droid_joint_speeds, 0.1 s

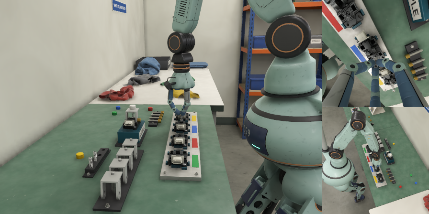R joints 34 23 136 17 15 23, 252 -190 69, -1 1 -100, 27 -96 -1, 4, tips 0 -9 146, 10 5 146, -9 5 146. Torso joints 278. Base. Camera 471 773 364, -14 -95 -27, -99 15 -2

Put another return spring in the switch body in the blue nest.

[-0.14, 0.02, 0.09, -0.38, -0.25, 0.50, 1.00, 0.000, 0.000, 0.000, 0.000, 0.000, 0.000, 0.000, 0.000, 0.000, 0.000, 0.000, 0.000, 0.00]
